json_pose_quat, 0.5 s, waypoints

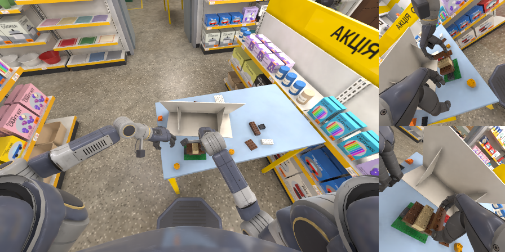R 430 -65 880, 0 0 -100, 100 2 0, 59, tips 15 9 125, 23 83 125, 6 83 125, -10 43 56, -22 42 51. L 400 119 893, 0 0 -100, -34 94 0, 42, tips 15 -18 124, 23 -75 125, 6 -76 125, -10 -40 66, -22 -39 59. Base. Head 0 56. Camera 104 1 1513, 56 0 -83, 0 -100 0
{"right": {"position": [0.430, -0.065, 0.880], "rotation": [0.001, -0.699, -0.715, 0.001], "gripper": 0.059, "thumb": [0.015, 0.009, 0.125], "index": [0.023, 0.083, 0.125], "middle": [0.006, 0.083, 0.125], "ring": [-0.010, 0.043, 0.056], "little": [-0.022, 0.042, 0.051]}, "left": {"position": [0.400, 0.119, 0.893], "rotation": [0.001, 0.175, -0.985, 0.002], "gripper": 0.042, "thumb": [0.015, -0.018, 0.124], "index": [0.023, -0.075, 0.125], "middle": [0.006, -0.076, 0.125], "ring": [-0.010, -0.040, 0.066], "little": [-0.022, -0.039, 0.059]}, "base": [0.000, 0.000, 0.000], "head": [0.001, 0.977]}

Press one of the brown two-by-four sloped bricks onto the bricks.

{"right": {"position": [0.427, -0.061, 0.860], "rotation": [0.001, -0.693, -0.721, -0.005], "gripper": 0.043, "thumb": [0.018, 0.049, 0.115], "index": [0.023, 0.061, 0.122], "middle": [0.006, 0.064, 0.120], "ring": [-0.010, 0.042, 0.056], "little": [-0.021, 0.042, 0.051]}, "left": {"little": [-0.021, -0.039, 0.058]}}
